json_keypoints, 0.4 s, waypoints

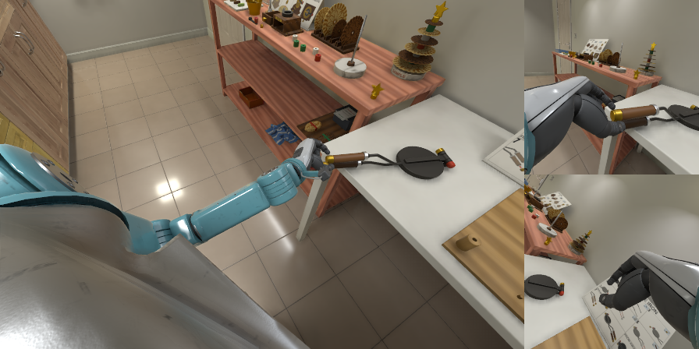R 624 -241 290, 49 11 -87, 84 19 50, 12, tips 15 28 124, 15 67 126, 6 44 74. L 571 150 68, 66 -49 -57, -70 -69 -22, 19, tips 15 -23 124, 15 -70 126, 7 -44 65. Base. Head 38 52. Camera 140 46 521, 48 38 -79, 62 -79 0
{"right": {"points": [565.8, -254.0, 393.8, 610.6, -243.7, 281.8, 637.8, -237.4, 297.9], "thumb": [14.9, 28.1, 124.1], "index": [15.0, 67.1, 126.0], "middle": [6.1, 43.5, 74.1]}, "left": {"points": [491.4, 208.4, 136.7, 557.1, 136.3, 64.0, 584.1, 163.0, 72.4], "thumb": [15.0, -23.3, 124.3], "index": [15.0, -70.3, 125.6], "middle": [6.8, -44.2, 65.3]}, "base": [0.0, 0.0, 0.000], "head": [0.663, 0.915]}

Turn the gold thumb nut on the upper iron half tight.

{"right": {"points": [565.6, -254.1, 394.0, 610.4, -243.8, 281.9, 637.6, -237.5, 298.1], "thumb": [14.9, 28.0, 124.8], "index": [15.6, 66.8, 126.0], "middle": [6.0, 43.9, 74.0]}, "left": {"points": [491.6, 208.7, 136.3, 557.3, 136.8, 63.6, 584.2, 163.2, 72.0], "thumb": [15.0, -23.4, 124.3], "index": [15.0, -70.4, 125.6], "middle": [6.6, -43.8, 73.3]}, "base": [0.1, -0.2, 0.000], "head": [0.664, 0.915]}
